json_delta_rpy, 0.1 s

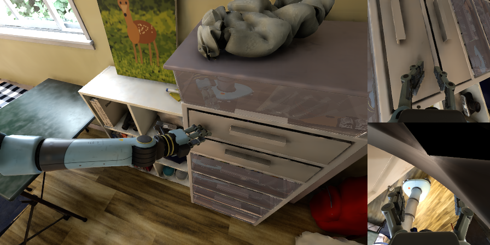R 515 -242 1100, 0 0 -100, 0 -100 0, 104. L 422 467 983, 85 31 -42, -40 -14 -91, 26. Camera 297 138 1448, 11 66 -75, 97 -24 -7

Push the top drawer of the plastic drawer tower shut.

{"left": {"position": {"x": -5.2, "y": -6.6, "z": 1.0}}}
